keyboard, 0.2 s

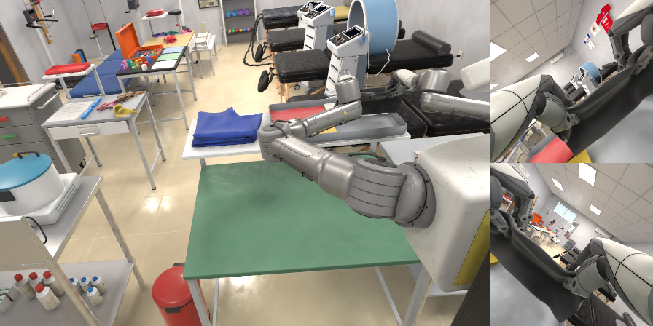R 541 568 1235, -15 84 52, -22 -54 81, 2, tips 16 37 134, 26 56 136, 2 55 137, -11 48 129. L 374 568 1233, 13 84 53, -19 54 -82, 2, tips 17 -39 135, 25 -56 136, 10 -58 137, -12 -50 131. Base. Camera 1028, -6 57 82, 99 10 0

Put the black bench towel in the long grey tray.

R> x2 L> x2 B 14 -1 0.0
